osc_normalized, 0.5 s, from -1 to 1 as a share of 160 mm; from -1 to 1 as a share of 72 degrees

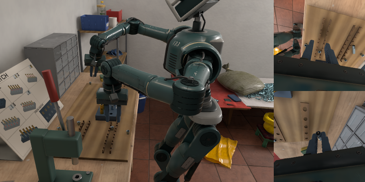R 551 -102 144, 22 -26 -94, 93 34 12, 13. L 371 336 133, 0 0 -100, 100 -1 0, 32. Base. Camera 252 1066 598, 4 -90 -42, -100 -5 3

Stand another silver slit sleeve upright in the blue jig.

[-0.608, 0.546, 0.078, 0.466, 0.125, -0.146, 1.00, 0.000, 0.000, 0.000, 0.000, 0.000, 0.000, 0.42, 0.000, 0.000, 0.000]
